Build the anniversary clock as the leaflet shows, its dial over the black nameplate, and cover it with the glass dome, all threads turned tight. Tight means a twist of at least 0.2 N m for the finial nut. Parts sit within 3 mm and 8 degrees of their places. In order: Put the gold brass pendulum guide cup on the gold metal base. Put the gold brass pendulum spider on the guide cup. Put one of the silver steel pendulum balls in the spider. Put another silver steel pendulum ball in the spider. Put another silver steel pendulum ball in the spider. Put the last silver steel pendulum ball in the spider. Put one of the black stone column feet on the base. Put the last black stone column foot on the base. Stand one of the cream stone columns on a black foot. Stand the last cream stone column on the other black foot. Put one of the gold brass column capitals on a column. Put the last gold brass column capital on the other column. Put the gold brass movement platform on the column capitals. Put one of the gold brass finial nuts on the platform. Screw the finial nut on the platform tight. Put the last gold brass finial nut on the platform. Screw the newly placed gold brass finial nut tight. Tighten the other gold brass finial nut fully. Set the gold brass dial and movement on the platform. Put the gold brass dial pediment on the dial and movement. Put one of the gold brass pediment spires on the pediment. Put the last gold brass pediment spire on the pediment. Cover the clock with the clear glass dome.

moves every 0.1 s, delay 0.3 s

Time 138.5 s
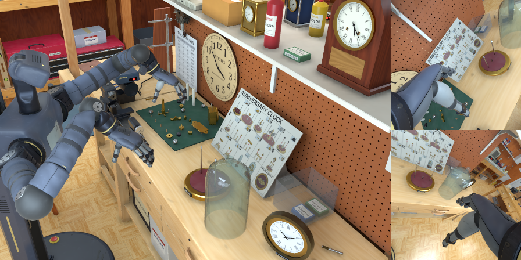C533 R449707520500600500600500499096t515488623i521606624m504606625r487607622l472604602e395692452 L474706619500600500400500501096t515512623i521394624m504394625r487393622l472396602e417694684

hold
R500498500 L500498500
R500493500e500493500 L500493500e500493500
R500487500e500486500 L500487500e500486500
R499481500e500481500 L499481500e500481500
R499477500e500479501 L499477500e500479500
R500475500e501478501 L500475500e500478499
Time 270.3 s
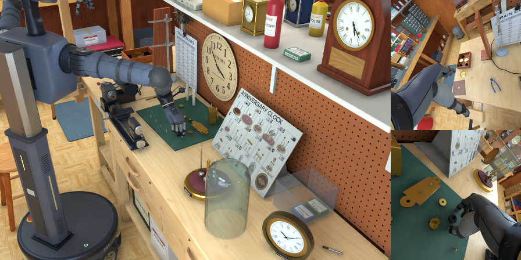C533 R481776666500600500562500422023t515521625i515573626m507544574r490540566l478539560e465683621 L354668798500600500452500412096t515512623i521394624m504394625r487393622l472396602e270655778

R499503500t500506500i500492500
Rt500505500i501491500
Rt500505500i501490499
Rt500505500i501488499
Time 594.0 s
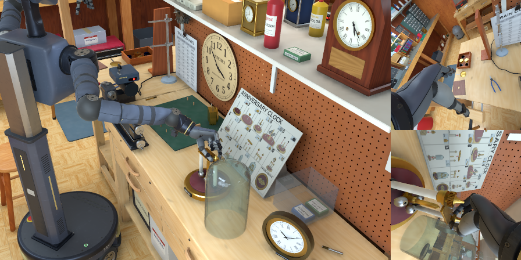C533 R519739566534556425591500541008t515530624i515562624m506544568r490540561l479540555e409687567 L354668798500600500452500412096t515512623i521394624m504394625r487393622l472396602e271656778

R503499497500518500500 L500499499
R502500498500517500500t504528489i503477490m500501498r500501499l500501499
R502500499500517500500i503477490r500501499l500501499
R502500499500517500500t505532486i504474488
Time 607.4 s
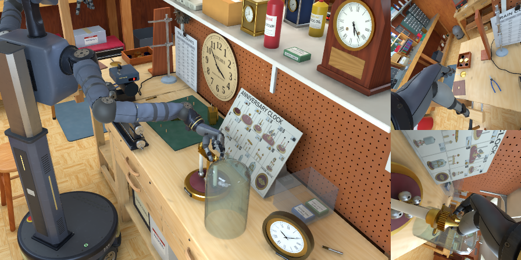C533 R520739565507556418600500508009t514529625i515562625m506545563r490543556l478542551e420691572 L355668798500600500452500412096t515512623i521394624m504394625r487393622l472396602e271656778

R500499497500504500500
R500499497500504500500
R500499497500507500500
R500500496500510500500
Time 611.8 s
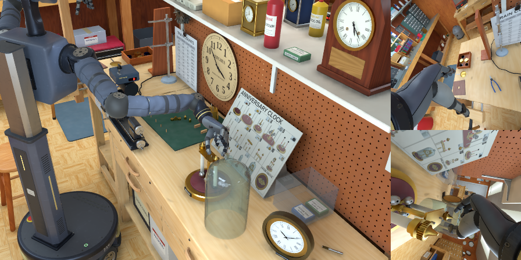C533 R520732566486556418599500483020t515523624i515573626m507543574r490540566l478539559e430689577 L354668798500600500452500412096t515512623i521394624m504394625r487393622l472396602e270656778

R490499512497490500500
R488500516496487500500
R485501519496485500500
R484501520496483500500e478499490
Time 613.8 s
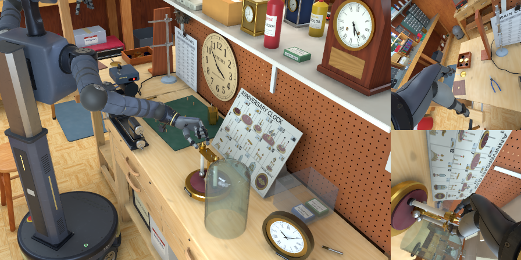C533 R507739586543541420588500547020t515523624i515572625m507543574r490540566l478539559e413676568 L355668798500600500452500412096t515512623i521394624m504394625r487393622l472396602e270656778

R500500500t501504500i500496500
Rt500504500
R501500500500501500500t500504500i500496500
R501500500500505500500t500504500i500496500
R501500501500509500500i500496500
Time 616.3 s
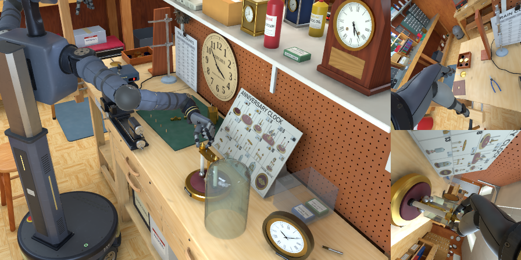C533 R508739586485541410599500483009t514529624i515562624m507544563r490541557l479541552e439684583 L355668798500600500452500412096t515512623i521394624m504394625r487393622l472396602e270656778

Rt500499500i499501500m500499501r500499501l500499501
Rt500498500i499502500
Rt500497500i499503500
Rt500497500i500503500
hold
Rt500498500
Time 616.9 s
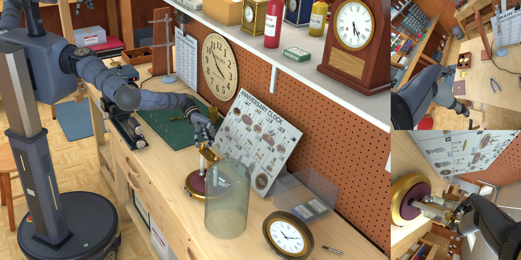C533 R508739586485541410599500483013t514527625i516564625m507544563r490541557l478541552e439684583 L355668798500600500452500412096t515512623i521394624m504394625r487393622l472396602e270656778

Rm500499505r500500503l500500502
Rt501500500i499501501m500499507r500499504l500499503
Rm499499507
Rm499500506r500501504l501498503
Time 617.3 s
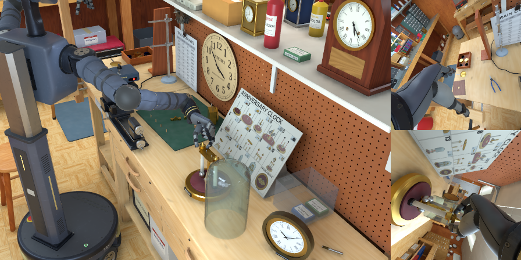C533 R508739586484541410599500483016t514524625i516567625m507544564r490541557l478541552e439684583 L355668798500600500452500412096t515512623i521394624m504394625r487393622l472396602e270656778

Ri500501500m499501504r500501504l501499503
Rm500500502l501499503
Rm500501502
Rr500499501l500500502
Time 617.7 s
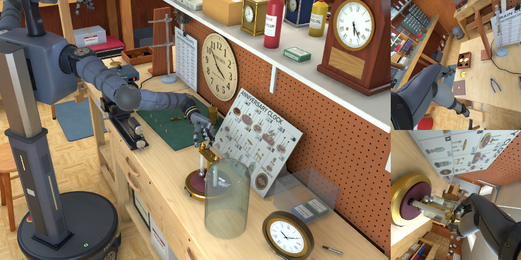C533 R508739586484541410599500483016t514524625i515568626m506543572r490541562l478539556e439684583 L355668798500600500452500412096t515512623i521394624m504394625r487393622l472396602e270656778

R500501500r500499501
hold
hold
hold
R498499500500492500500
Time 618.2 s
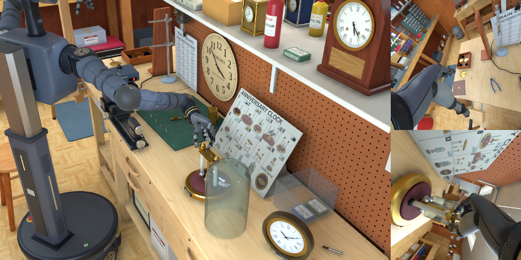C533 R508739586484541410599500483017t514524625i515569626m506544574r490540565l479539559e439684583 L355668798500600500452500412096t515512623i521394624m504394625r487393622l472396602e270656778

R497499500500485500500
R496499499500483500500e477496483
R496499499500483500500e476497484
R497500500500483500500
R497500500500483500500
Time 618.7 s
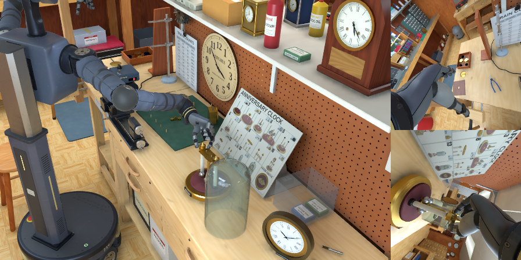C533 R508739586495541409600500494017t514524625i515569626m506544574r490540566l479539559e435683580 L355668798500600500452500412096t515512623i521394624m504394625r487393622l472396602e270656778

R497500499500483500500
R497500499500482500500
R497501499500482500500
R497501499501484500500
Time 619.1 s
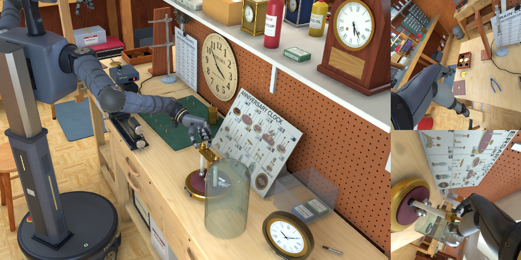C533 R508739586518540410598500520017t514524625i515569626m506544574r490540566l479539559e425681574 L355668798500600500452500412096t515512623i521394624m504394625r487393622l472396602e270656778

R498501499501490500500
hold
hold
Rt501505500i500495500
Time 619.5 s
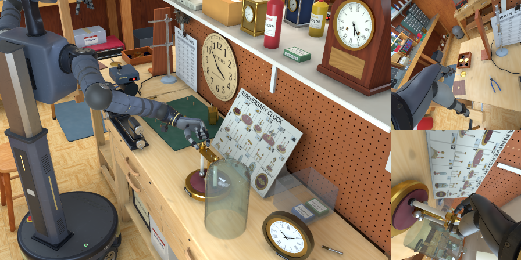C533 R507739586541541418589500545017t514524625i515569626m506544574r490540566l479539559e415676569 L355668798500600500452500412096t515512623i521394624m504394625r487393622l472396602e270656778

Rt500506500i500494500
Rt500506500i500494500
Rt500501500i500494500
Rt501506498i501493498
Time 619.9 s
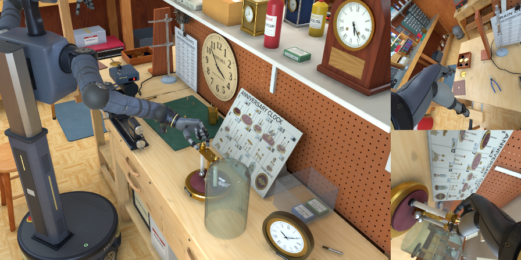C533 R507739586543541420588500548016t515525625i515569626m506544574r490540566l479539559e414675568 L355668798500600500452500412096t515512623i521394624m504394625r487393622l472396602e270656778

Rt502519494i503481493m500500497r500501498l500501498
Rt503531488i505472487r500500497l501500497
Rt504534485i506469485m500500497l501501497
Rt504534485m500500497r500500497l501501497
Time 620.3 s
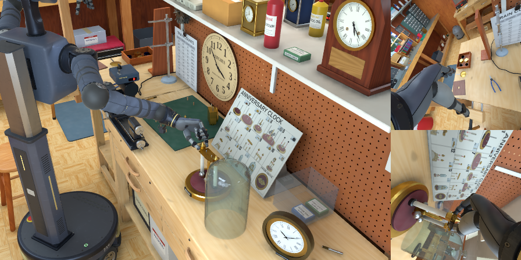C533 R507739586543541420588500547011t515528625i515564626m506544574r490540566l479539559e414675568 L355668798500600500452500412096t515512623i521394624m504394625r487393622l472396602e270656778

Rm500500497r500500497
R500500501500501500500t503533486i505469485m500500497l500500498
R500500501500505500500m500500497r500500497l500500498
R501500501500509500500
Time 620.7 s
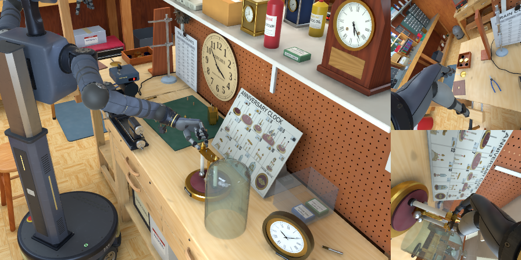C533 R507739586543541420588500547008t515530624i516562625m506544571r490540562l479540556e414675568 L355668798500600500452500412096t515512623i521394624m504394625r487393622l472396602e270656778

R501500501500511500500t504533486m500500497r500501497l500501498
R501500501499512500500
R502500501499512501500m500500497l500501498
R502500501500512501500t505534485m500500497r499501499e515509507
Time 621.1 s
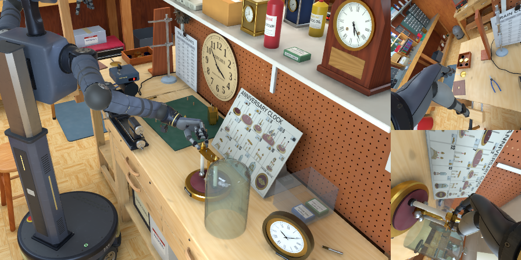C533 R507739586538541417591499541008t515530624i516562625m506544567r491540559l479540553e416676569 L355668798500600500452500412096t515512623i521394624m504394625r487393622l472396602e270656778

R501500501500512500500
R501500500500512500500
R501500502500512500500t506534485i505470486m500501500r500501499
R501499504500512500500
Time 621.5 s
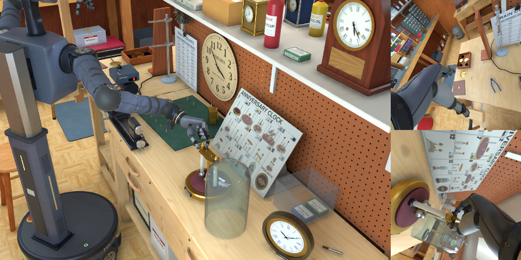C533 R508739586523541412597500525009t514529625i516561625m506544564r490541557l478541551e423680573 L355668798500600500452500412096t515512623i521394624m504394625r487393622l472396602e270656778

R501499503500512501500
R501499503500512501500
R502499505500511500500
R503499508500510500500
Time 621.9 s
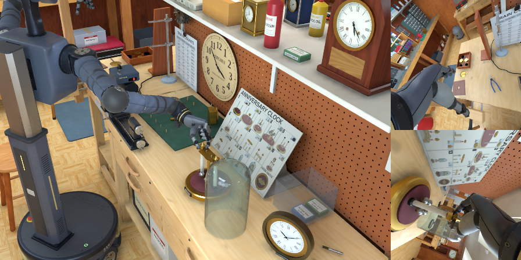C533 R508739585507541409600499507008t514530624i516562625m506545563r490542556l478541551e430682576 L355668797500600500452500412096t515512623i521394624m504394625r487393622l472396602e270656778

R504499508500511500500t506529487 L499501503
R504499508500510500500
R504499509500506500500
hold
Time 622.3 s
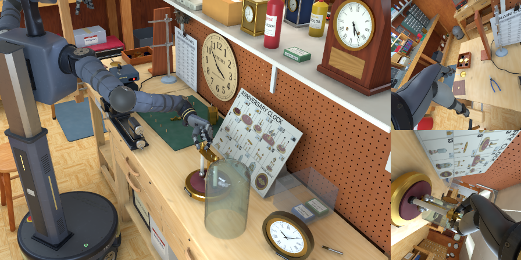C533 R507739584490540409599500489005t515533623i515561625m506545563r490542556l478541551e436684581 L355668797500600500452500412096t515512623i521394624m504394625r487393622l472396602e270656778

R503498508
L501501502
hold
R501500502500500500500
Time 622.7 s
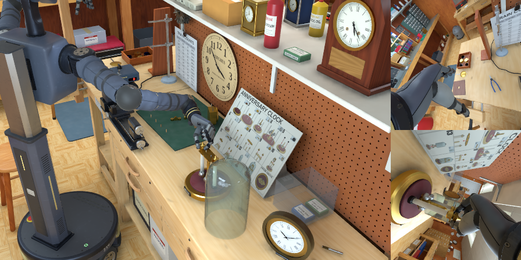C533 R507739584480540410598500479005t515533623i516561625m506545563r490542556l478541551e440684584 L354668797500600500452500412096t515512623i521394624m504394625r487393622l472396602e270656778

hold
hold
Rt504525489
Rt503522491i504476489
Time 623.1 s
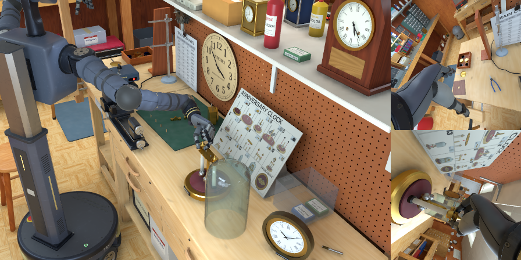C533 R507739583480539410598500478000t516536622i516558624m506545563r490542556l478541551e439684583 L354668797500600500452500412096t515512623i521394624m504394625r487393622l472396602e270656778

Rt502510497i502489496
Rt500499500i500501500
Rt500498500i499502500
Rt500498500i500502500
Rt501498499i500502499
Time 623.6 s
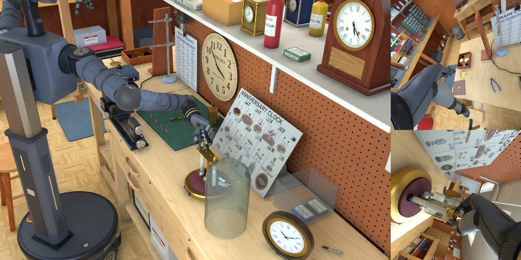C533 R507739583480540410598500478001t516536623i517558624m506545563r490542556l478541551e439684583 L354668797500600500452500412096t515512623i521394624m504394625r487393622l472396602e270656778

R501499502t501496500i500504500m500500502r500498502l500499502
Rt500495500i499506500m500499507r500498506l500498505 L501500500
R500500500t499494501i499506501m500499505l500499504
Rt499496501i499503501m500498505
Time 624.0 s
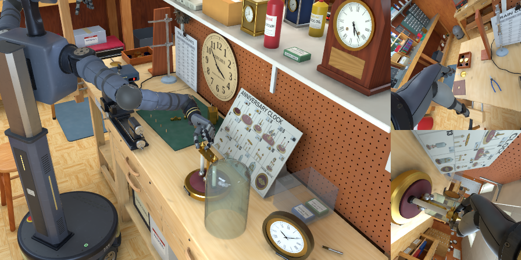C533 R507739585480540410598500479009t515530623i516563624m506545563r490542556l478541551e440684584 L354668798500600500452500412096t515512623i521394624m504394625r487393622l472396602e270656778

Rt500499501m500499504r500500502l500500502
Ri500499500m500499504r500500502
Rt500501500r500500502
Rm500500502r500500502l501500502
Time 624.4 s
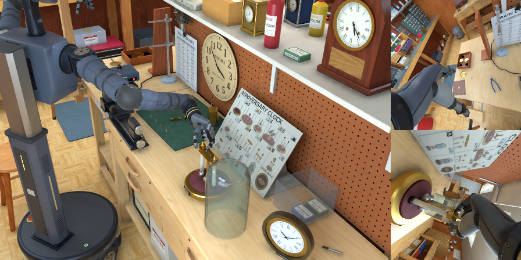C533 R508739585481540410598500479017t515524624i515570625m507543569r490540562l478540555e440684584 L355668798500600500452500412096t515512623i521394624m504394625r487393622l472396602e270656778

R501495502m500501502r500500502
R503489505501499499500r500500502
R502486505l500500501 L499500500
R500485502
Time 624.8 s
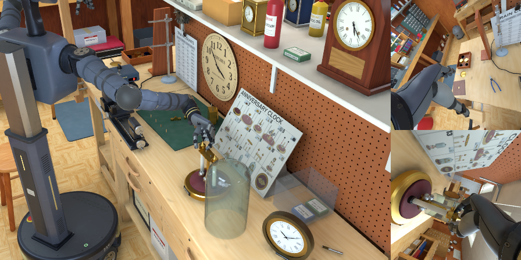C533 R507739585480540410598500479015t515525624i515569625m507542573r490540564l478539558e440684584 L355668798500600500452500412096t515512623i521394624m504394625r487393622l472396602e270656778

R500490501 L499500500
R500496500l500500501
hold
hold
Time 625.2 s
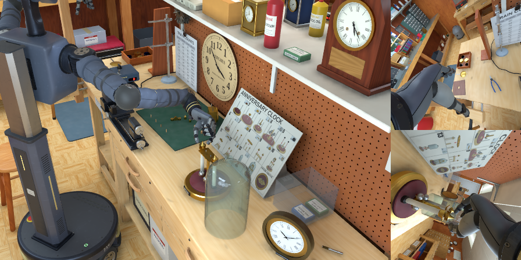C533 R508733586482541411598500480016t515525624i515569625m507543574r490540566l478539559e439684583 L354668798500600500452500412096t515512623i521394624m504394625r487393622l472396602e270656778

hold
Rt500498501i500503501m499500502
R500500500t500489502i501513502m499499513
Rt500476501i504524501m498515536
Rt500471500i507529499m498547548
Rt500473497i505521498m500561536
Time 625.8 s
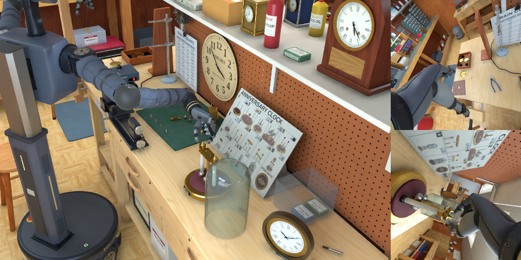C533 R508733586482541411598500480016t515525624i515569626m506543574r490540566l478539560e439684583 L354668798500600500452500412096t515512623i521394624m504394625r487393622l472396602e270656778

Ri505514497m502543515
Rm502524501
Rt500497499m501509499
Rm500506500
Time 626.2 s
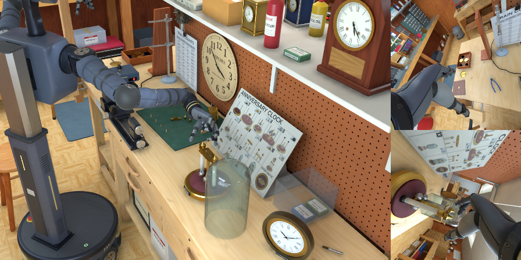C533 R508733586482541411598500480080t515495625i521600626m504582624r490540566l478539560e439684583 L354668798500600500452500412096t515512623i521394624m504394625r487393622l472396602e270656778

hold
hold
hold
hold
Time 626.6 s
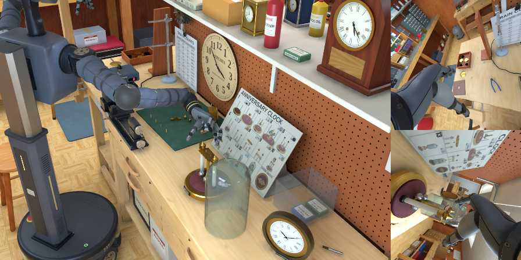C533 R508733586482541411598500480096t515488623i523604625m506606625r490540566l478539560e439684583 L354668798500600500452500412096t515512623i521394624m504394625r487393622l472396602e270656778

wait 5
R500494500t500504502i500498501m500497500
R500488501t500509502m500498500
R500486502500499500500t500520504i500493502m500493501r500500498l501500498
R500487505501498501500t500509501i501494500m500494500r500500501l501500500
R500493508502496501500t500507500i501490500m500489500r500500501
R500499512503494501500t500501498i500492499m500490499r500500501
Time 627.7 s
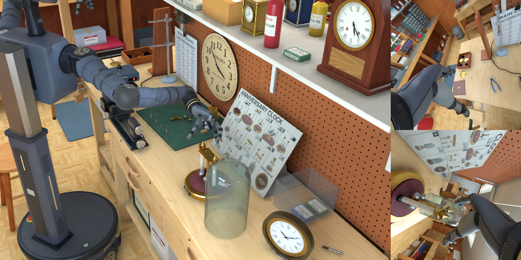C533 R508730587482541411598500480095t515493624i523602626m506604625r490540566l478539560e438683582 L354668798500600500452500412096t515512623i521394624m504394625r487393622l472396602e270656778

R501502520505490502500i500498499m500496500e496503497
R502503527506486502500t500501498i500497500m500495500e496504497
R502503530507485502500t500507501i500493500m500492500r500500499l500500499e496503497
R501504531508484503500t500501500i500497500m500497500r499500500l500499500e496504498
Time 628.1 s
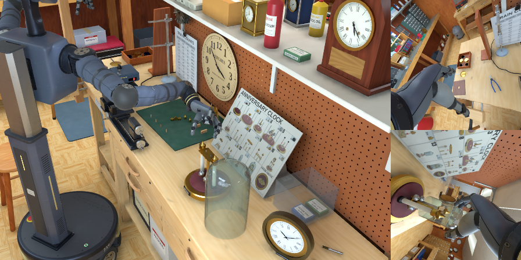C533 R509727591488544411599502488072t515504626i524591626m506592625r490540566l479539560e437683581 L354668798500600500452500412096t515512623i521394624m504394625r487393622l472396602e270656778

R502504532508484504500t500509500i500497500m500497500r500500499l500500499
R502505532508484504500t500497499i500503500m500502500r500500501l500500501
R503504532508484504500
R503504532508484504500
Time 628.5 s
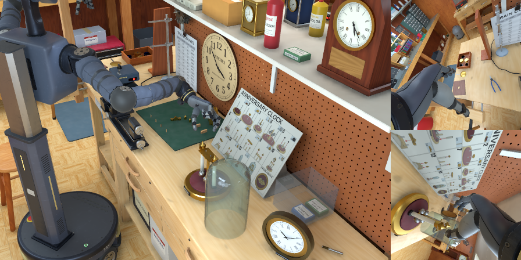C533 R510729605507554416599506512064t515508625i524586626m506587625r490540566l479539559e435684580 L354668798500600500452500412096t515512623i521394624m504394625r487393622l472396602e270656778

R502505531508484504500
R502505531507484505500e500503500
R503505531507484505500e501505501
R503505532507483505500r500500499
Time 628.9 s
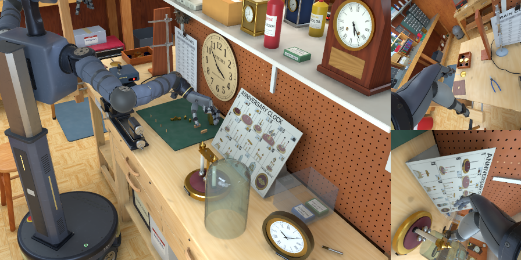C533 R512732620523564426593510537068t515506624i524589626m506588625r490540567l479539560e435685580 L354668798500600500452500412096t515512623i521394624m504394625r487393622l472396602e270656778

R503505531507483505500
R503505531507484506500
R504505531507484506500
R504505531507484506500e507502506
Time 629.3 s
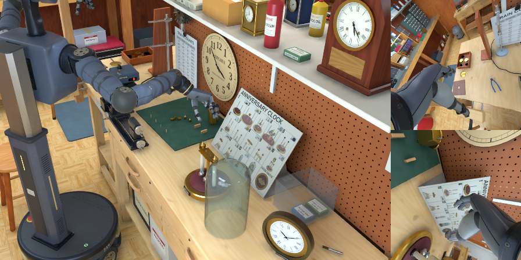C533 R514735635534573441579511560068t515505624i524589626m506588625r490540566l479539560e436686581 L354668798500600500452500412096t515512623i521394624m504394625r487393622l472396602e270656778

R504506531506484506500
R504506531506484506500
R504506531506484507500
R504506531505484507500
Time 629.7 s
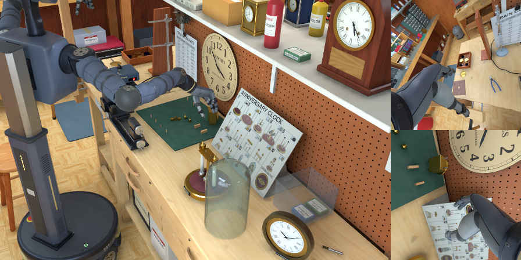C533 R516737649539581458561511578068t515505624i524589626m506588625r490540566l479539560e439685583 L354668798500600500452500412096t515512623i521394624m504394625r487393622l472396602e270656778

R504506531505484507500
R504506531505484507500
R504506531505484507500
R504507531505484508500
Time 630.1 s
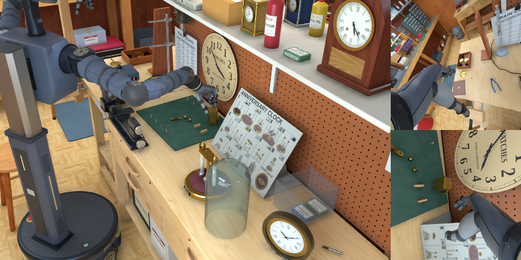C533 R518740664539588474539510592068t515505624i524589626m506588625r490540566l479539560e445683588 L354668798500600500452500412096t515512623i521394624m504394625r487393622l472396602e270656778

R505507531504484508500
R505507531504484507500
R505507530504484507500
R504506528503485507500
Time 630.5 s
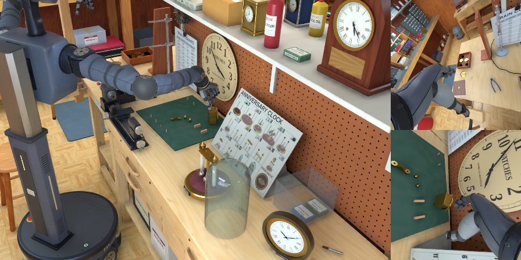C533 R519744678533594489514506599068t515505624i524589626m506588625r490540566l479539560e453681597 L354668798500600500452500412096t515512623i521394624m504394625r487393622l472396602e270656778

R503504522502489506500
R502504515502492504500
R501508509501495502500
R500512505501497501500
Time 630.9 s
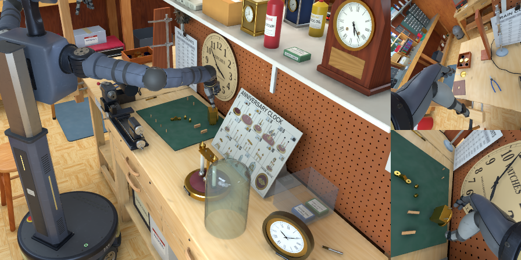C533 R521747691524597500491502600068t515505624i524589626m506588625r490540566l479539560e461679611 L355668798500600500452500412096t515512623i521394624m504394625r487393622l472396602e270656778

R500514503
R500514501
R500508500
hold
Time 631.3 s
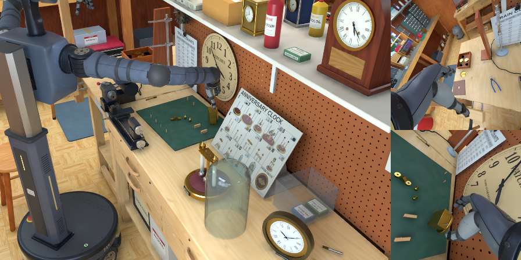C533 R522751695520598504484500599068t515505624i524589626m506588625r490540566l479539560e464679619 L354668798500600500452500412096t515512623i521394624m504394625r487393622l472396602e270656778

hold
hold
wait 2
R500499499
hold
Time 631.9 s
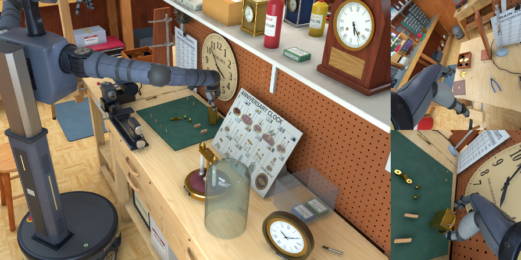C533 R522754695521598504484500599068t515505624i524589626m506588625r490540566l479539560e465679620 L354668798500600500452500412096t515512623i521394624m504394625r487393622l472396602e270656778

hold
R499500500
hold
R500503500
R499509500500499498500
R499514500500499497500
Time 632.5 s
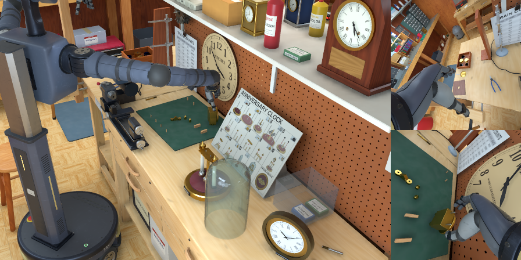C533 R522754695521598504484500599068t515505624i524589626m506588625r490540566l479539560e465679620 L354668798500600500452500412096t515512623i521394624m504394625r487393622l472396602e270656778

R499516500500499497500
R499515500
R499513500500500498500
R500509500
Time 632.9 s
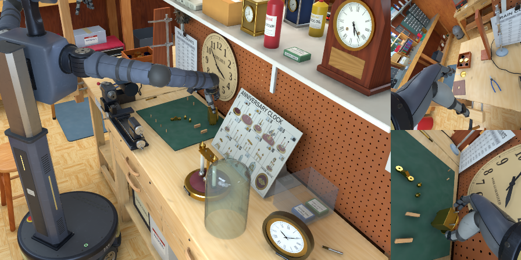C533 R522758695523597504483500599068t515505624i524589626m506588625r490540566l479539560e465680620 L354668798500600500452500412096t515512623i521394624m504394625r487393622l472396602e270656778

hold
hold
hold
Rt500505500i500496500m500495500
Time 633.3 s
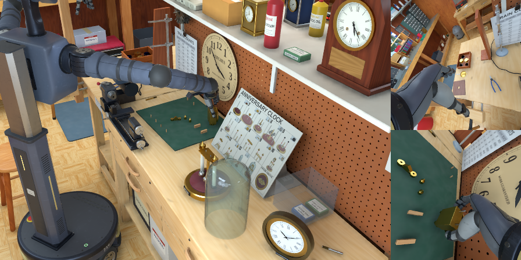C533 R521763695525597504483501599068t515505624i524589626m506588625r490540566l479539560e465681621 L354668798500600500452500412096t515512623i521394624m504394625r487393622l472396602e270656778

hold
Rt500505500m500495500
Rt500505500i500496500m500495500
Rt500505500i500496500m500495500
Ri500496500m500495500
Rt500499500i500495500m501500500
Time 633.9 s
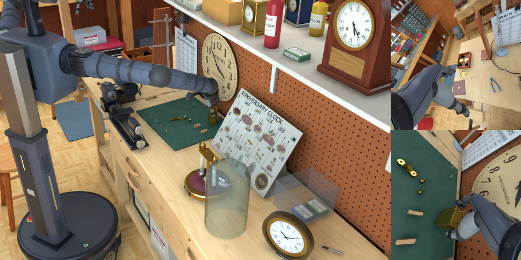C533 R521763695525597504483501599060t515509624i524585626m506584625r490540566l479539560e465681621 L354668798500600500452500412096t515512623i521394624m504394625r487393622l472396602e270656778

Ri500495500
Rt500505500i500498500m500497499l500500499
Rt501519498i499492499m499490498r500500498l500500498
Rt502532493i499486497m499484496r500500497l501500497
